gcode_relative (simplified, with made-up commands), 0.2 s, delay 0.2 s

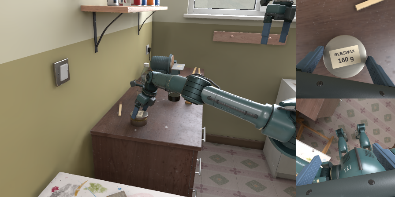R 286 33 451, 0 0 -100, 0 -100 0, 110. L 685 373 61, 34 17 -93, 45 -89 0, 91. Camera -192 896 560, 77 -50 -38, -54 -84 3

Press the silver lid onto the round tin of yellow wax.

T2 G91 G1 X2.3 Y-0.2 Z-6.1 A0.0 B0.0 C0.5 S75.0
